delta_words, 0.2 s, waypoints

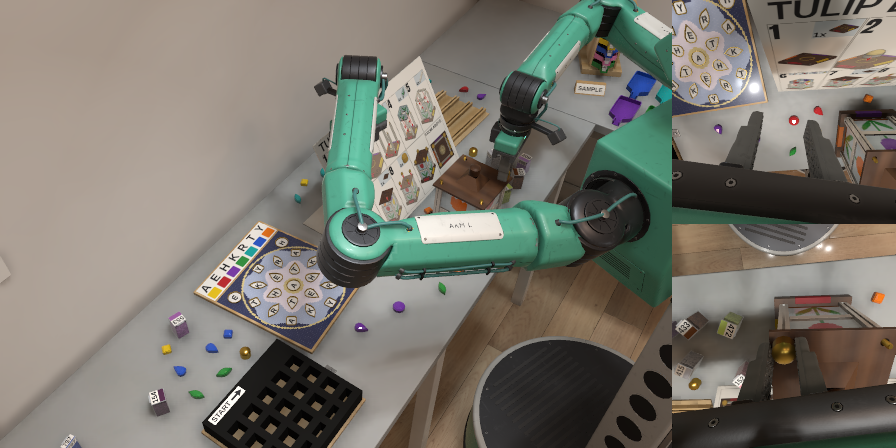R 364 995 1091, 1 100 -1, -50 0 -87, 22. L 38 914 1033, 0 100 -1, 77 1 64, 40. Base. Camera 1176, -1 73 68, 100 1 0

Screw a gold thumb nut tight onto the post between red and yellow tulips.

R down 1 away 1 cw 29 close 22 L right 0 B500500500
